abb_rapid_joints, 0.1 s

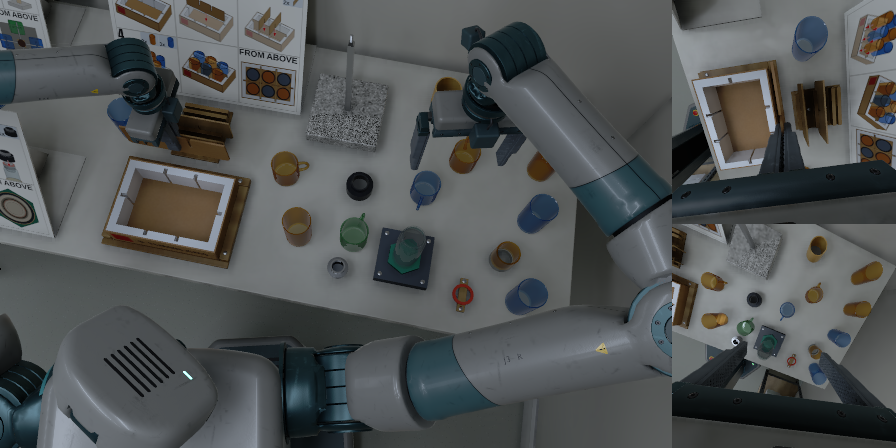R joints 0 127 17 114 130 -88 29, 415 -438 330, 0 0 -100, 0 -100 0, 128. L joints 116 22 -114 105 -69 72 -30, 566 66 137, 1 -1 -100, 97 -25 1, 3. Torso joints 602. Base. Camera 35 -215 1150, 32 -3 -95, -5 -100 1
T_ROB_R: MoveAbsJ [-0.5,126.7,16.9,113.7,129.7,-88.0,28.8], vmax, fine, tool0;
T_ROB_R: g_MoveTo 128.0;
T_ROB_L: MoveAbsJ [116.4,22.0,-113.5,104.6,-69.4,71.8,-30.3], vmax, fine, tool0;
T_ROB_L: g_MoveTo 2.6;
Set_torso [602.4];
Set_base [0.0,0.0,0.0];

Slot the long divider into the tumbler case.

T_ROB_L: MoveAbsJ [118.7,25.7,-113.6,116.6,-70.5,70.0,-22.5], vmax, fine, tool0;
T_ROB_L: g_MoveTo 0.0;
Set_base [-0.1,-0.1,0.0];
